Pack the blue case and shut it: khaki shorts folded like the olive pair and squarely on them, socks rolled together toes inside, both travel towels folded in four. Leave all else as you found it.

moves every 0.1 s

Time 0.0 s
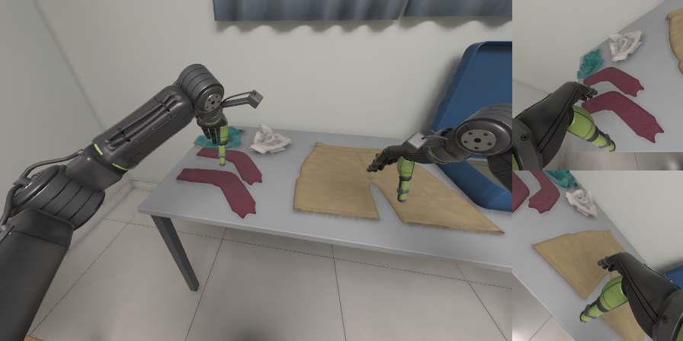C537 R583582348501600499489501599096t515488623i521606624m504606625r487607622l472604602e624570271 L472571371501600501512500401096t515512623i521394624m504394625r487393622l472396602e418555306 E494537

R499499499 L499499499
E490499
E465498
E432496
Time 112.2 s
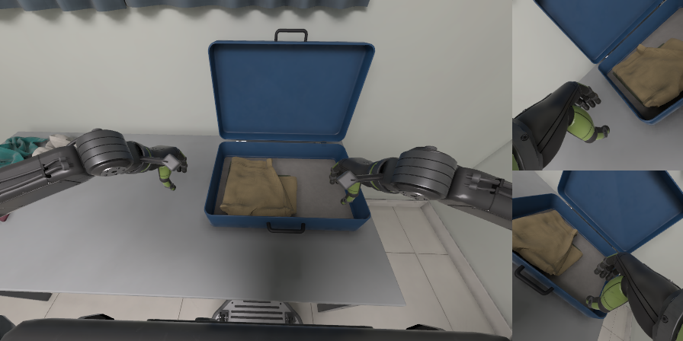C550 R554605325500600500488500599049t514515625i521579625m504579626r487579622l472581610e626566265 L439605336500600500484500401049t515485624i521422625m504421625r487421622l472418610e370564271 E501550

R509494496 L489494500500503500500
R503498499500499500500
L500500500
R500499500 L500499500500500500500
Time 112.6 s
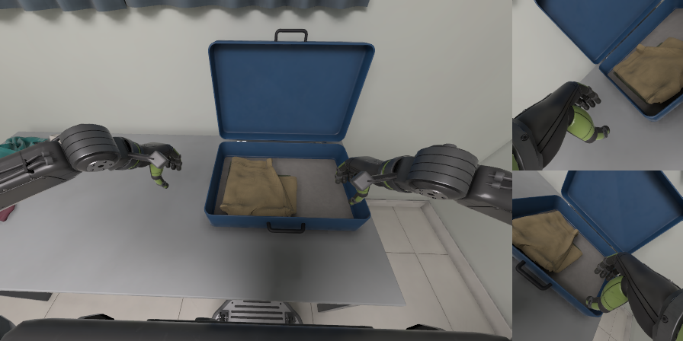C550 R556604324500600500484500599050t514515625i521579625m504579626r487579622l472581610e627563261 L437604336500600500481500402049t515486624i521421625m504421625r487420622l472418610e369563268 E501550

hold
L500499498
hold
B500502500
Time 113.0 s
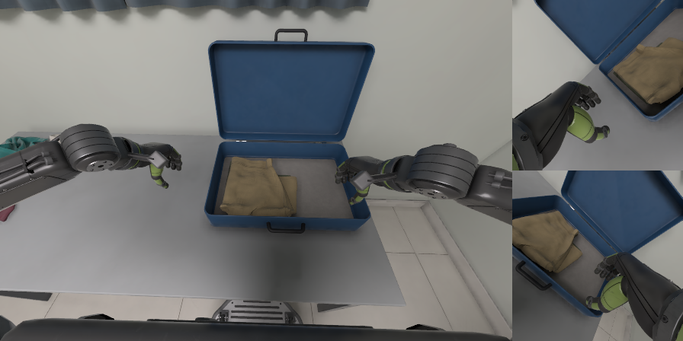C550 R556604324500600500484500599050t514515625i521579625m504579626r487579622l472581610e627563262 L437604336500600500481500402049t515486624i521421625m504421625r487420622l472418610e369563268 E501550

B499506500
B499510500
B499514500
B499518500
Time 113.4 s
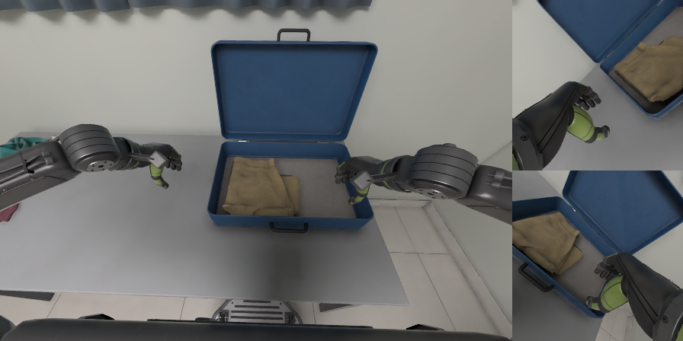C550 R556604324499600500484500599050t514515625i521579625m504579626r487579622l472581610e627563262 L436604336500600500481500402049t515486624i521421625m504421625r487420622l472418609e368563268 E501550

B498522500
B497526500
B497529500
B497533500
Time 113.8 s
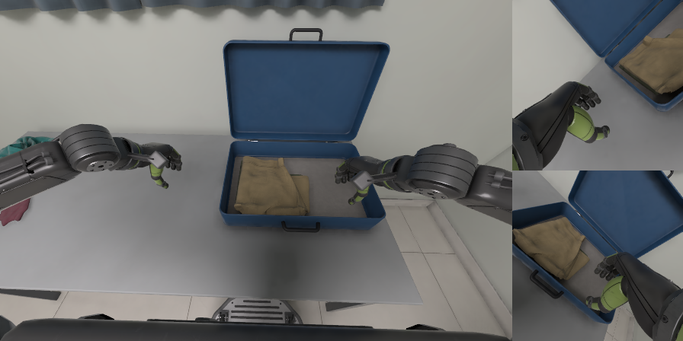C550 R556604324499600500484500599050t514515625i521579625m504579626r487579622l472581610e627563262 L436604336500600500481500402049t515486624i521421625m504421625r487420622l472418610e368563268 E501550

B497537500
B496540500
B496543500
B495547501
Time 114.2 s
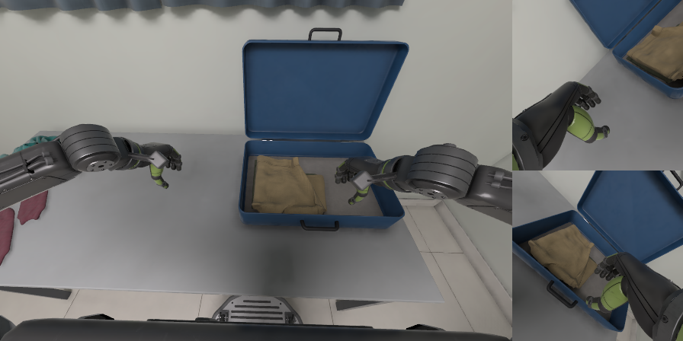C550 R556604324499600500484500599050t514515625i521579625m504579626r487579622l472581610e627564261 L436604336500600500481500402049t515486624i521421625m504421625r487420622l472418609e368563268 E501550

B495549501
B495552500
B495555500
B495557500
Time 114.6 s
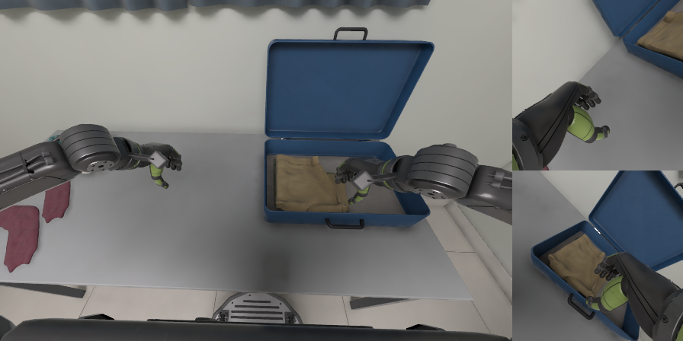C550 R556604324499600500484500599050t514515625i521579625m504579626r487579622l472581610e627563262 L436604336500600500481500402049t515486624i521421625m504421625r487420622l472418610e368563268 E501550

B494559500
B494562500
B494563500
B494565501
